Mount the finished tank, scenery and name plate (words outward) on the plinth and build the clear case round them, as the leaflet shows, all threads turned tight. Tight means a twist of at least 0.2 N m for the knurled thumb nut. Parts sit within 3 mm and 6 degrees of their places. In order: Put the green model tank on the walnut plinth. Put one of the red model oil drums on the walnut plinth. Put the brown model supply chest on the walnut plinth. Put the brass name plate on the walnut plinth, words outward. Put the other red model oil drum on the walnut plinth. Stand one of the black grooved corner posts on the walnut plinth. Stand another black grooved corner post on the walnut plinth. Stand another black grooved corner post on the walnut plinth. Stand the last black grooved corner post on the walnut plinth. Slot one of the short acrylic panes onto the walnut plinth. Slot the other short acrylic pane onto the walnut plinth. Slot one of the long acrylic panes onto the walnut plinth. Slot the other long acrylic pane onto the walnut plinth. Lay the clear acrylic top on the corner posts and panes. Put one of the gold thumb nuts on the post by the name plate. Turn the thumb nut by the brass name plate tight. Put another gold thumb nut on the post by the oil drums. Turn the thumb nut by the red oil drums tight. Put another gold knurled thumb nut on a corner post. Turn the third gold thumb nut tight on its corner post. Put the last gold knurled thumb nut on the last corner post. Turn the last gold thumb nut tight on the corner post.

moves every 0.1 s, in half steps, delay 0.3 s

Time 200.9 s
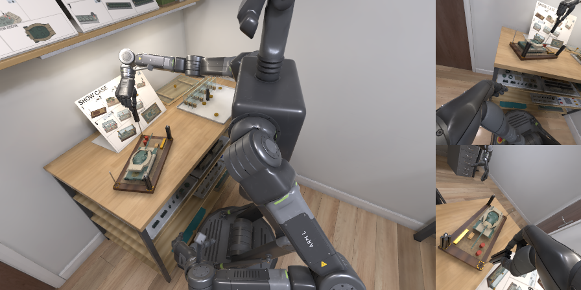C544 R399652461499600498488498401004t515533624i516560625m506544566r490541559l480538554e473612486 L482690323531566569595479477096t515512623i521394624m504394625r487393622l472396602e565639281

hold
R500502500
R500506500498500500500
R500510500
R500510500
R500510500
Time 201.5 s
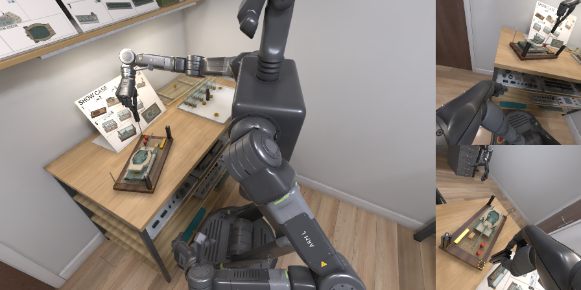C544 R399652461499600498488498401004t515533624i516560625m506544566r490541559l480538554e474612487 L482690323531566569595479477096t515512623i521394624m504394625r487393622l472396602e565639281

R498510502
R498510502
R500508500
R500506500
